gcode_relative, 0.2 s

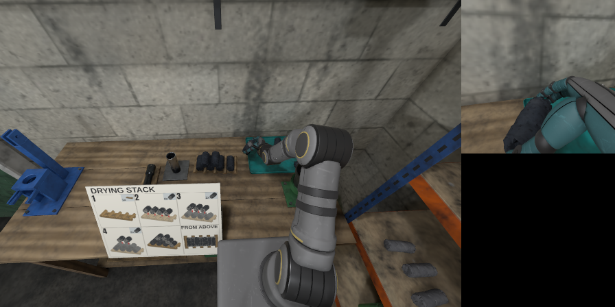R 609 29 111, 41 56 -72, 83 -55 5, 79, tips 15 -9 102, 18 82 104, 2 82 106. Base. Head -3 50. Camera 17 155 761, 64 -3 -77, -5 -100 0

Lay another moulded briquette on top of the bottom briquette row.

G91 G1 X-13.6 Y36.8 Z1.5 A-0.3 B1.4 C7.8 S64.1
